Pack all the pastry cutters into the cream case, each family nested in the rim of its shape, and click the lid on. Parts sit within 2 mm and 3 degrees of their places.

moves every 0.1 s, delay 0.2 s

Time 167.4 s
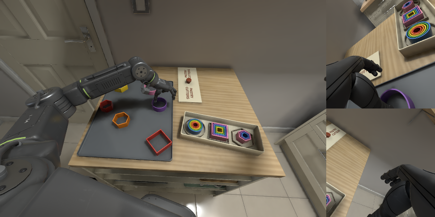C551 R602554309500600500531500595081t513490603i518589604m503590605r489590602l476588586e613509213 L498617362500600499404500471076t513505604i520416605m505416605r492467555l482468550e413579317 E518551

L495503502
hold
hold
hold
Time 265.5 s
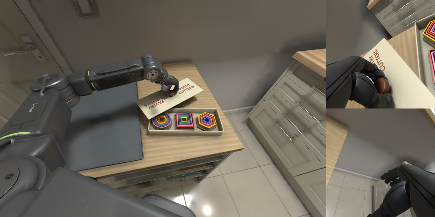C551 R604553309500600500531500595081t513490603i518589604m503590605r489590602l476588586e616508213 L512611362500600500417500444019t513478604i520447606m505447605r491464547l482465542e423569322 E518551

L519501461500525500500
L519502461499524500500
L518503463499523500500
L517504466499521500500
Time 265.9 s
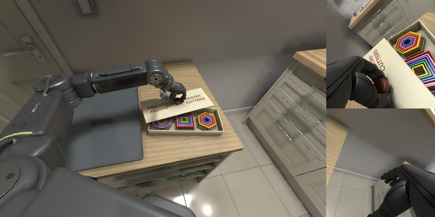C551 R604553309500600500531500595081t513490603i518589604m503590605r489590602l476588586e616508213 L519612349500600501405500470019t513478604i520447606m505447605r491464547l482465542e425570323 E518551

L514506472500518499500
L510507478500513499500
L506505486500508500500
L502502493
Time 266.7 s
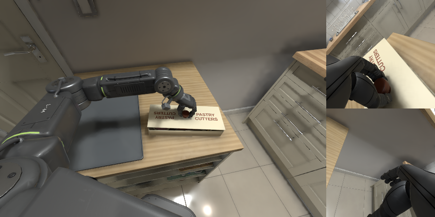C551 R604553309500600500531500595081t513490603i518589604m503590605r489590602l476588586e616508213 L525615337499600500400499498019t513478604i520447606m505447605r491464547l482465542e430573324 E518551

L499500498500498499500t502487496
L499501498500498499500
L500502498
L500503498
L500505498
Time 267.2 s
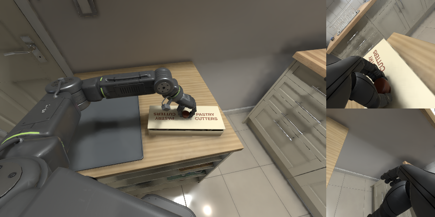C551 R604553309500600500531500595081t513490603i518589604m503590605r489590602l476588586e616508213 L525615336500600500400500496019t514478604i520447606m505447605r491464547l482465542e429573323 E518551

L499506499
L499506499
L499505499
L499503499
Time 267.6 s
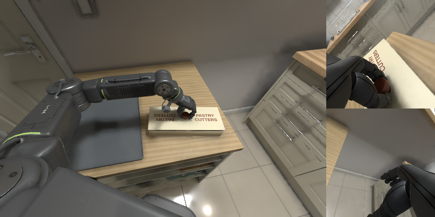C551 R604553309500600500531500595081t513490603i518589604m503590605r489590602l476588586e616508213 L526617336500600500400500496019t514478604i520447606m505447605r491464547l482465542e429574323 E518551

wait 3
L499502499
L499500499
L499499499
L499497499
L499495499
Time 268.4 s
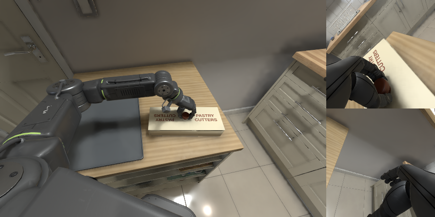C551 R604553309500600500531500595081t513490603i518589604m503590605r489590602l476588586e616508213 L526617336501600500400501496019t514479604i520447605m505448605r491464547l482465542e429574323 E518551

L499493499
L499493499
L499494499
hold
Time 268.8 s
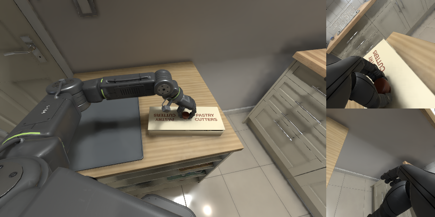C551 R604553309500600500531500595081t513490603i518589604m503590605r489590602l476588586e616508213 L526616336500600500400500496019t514479604i520447606m505447605r491464547l482465542e429574323 E518551

hold
hold
L499499500500500499500
L499499500499501499500
L499500500499502499500
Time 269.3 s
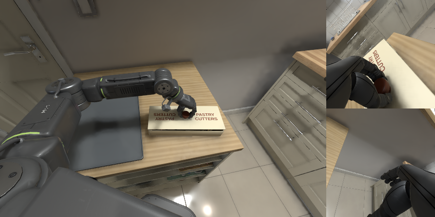C551 R604553309500600500531500595081t513490603i518589604m503590605r489590602l476588586e616508213 L526615336501600500400501496019t514479604i520447606m505447605r491464547l482465542e429573323 E518551

L499502499499502499500
L499503499t500487497
L499504499
L499505499
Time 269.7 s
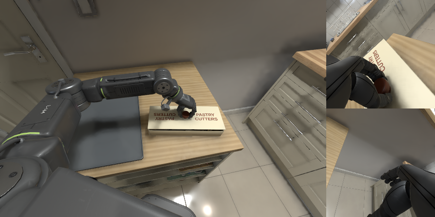C551 R604553309500600500531500595081t513490603i518589604m503590605r489590602l476588586e616508213 L526616336502600499400502497019t514479604i520447606m505447605r491464547l482465542e429574323 E518551

L499505499
L499504499
L499503499
hold
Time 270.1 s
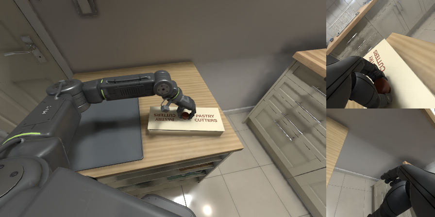C551 R604553309500600500531500595081t513490603i518589604m503590605r489590602l476588586e616508213 L526617336502600499400502498019t513479604i520447606m505447605r491464547l482465542e429575323 E518551

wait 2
L499502500
L499500500
L499499500
L499497499
L499494499
L499493499
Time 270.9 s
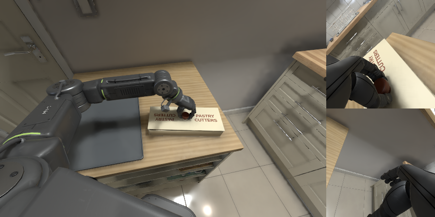C551 R604553309500600500531500595081t513490603i518589604m503590605r489590602l476588586e616508213 L526617337502600499400501498019t513479604i520447606m505447605r491464547l482465542e429575323 E518551

L499493499
L500494499
L500496499500499500500
hold
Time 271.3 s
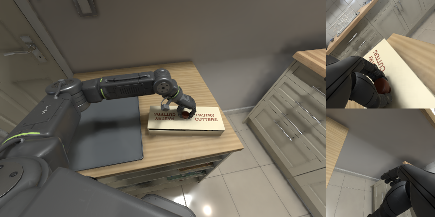C551 R604553308500600500531500595081t513490603i518589604m503590605r489590602l476588586e616508213 L526615336502600499400502497019t513479604i520447606m505447605r491464547l482465542e429574323 E518551

hold
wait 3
L499500499500499500500
hold
L499501498
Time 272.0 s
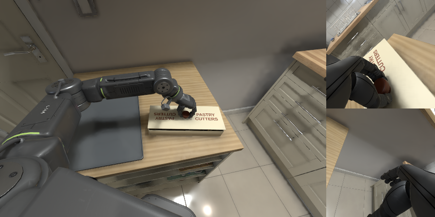C551 R604553309500600500531500595081t513490603i518589604m503590605r489590602l476588586e616508213 L526615336502600499400502497019t513479604i520447606m505447605r491464547l482465542e429574323 E518551

L499501498
L499502498
L499503499
L499504499
